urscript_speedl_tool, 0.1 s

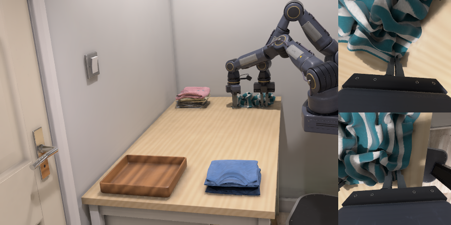R 477 620 2104, 0 100 0, 96 0 -27, 12. L 319 620 2138, 0 100 0, 7 0 -100, 3. Base. Camera 634, -2 28 96, 100 8 0

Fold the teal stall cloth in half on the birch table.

speedl(in_tool([-0.001, -0.007, 0.000, 0.00, 0.00, 0.00]), a=5) # right
rq_move(242) # right
speedl(in_tool([0.000, 0.000, 0.000, 0.00, 0.00, 0.00]), a=5) # left
rq_move(250) # left
set_base([0.000, 0.000, 0.00])
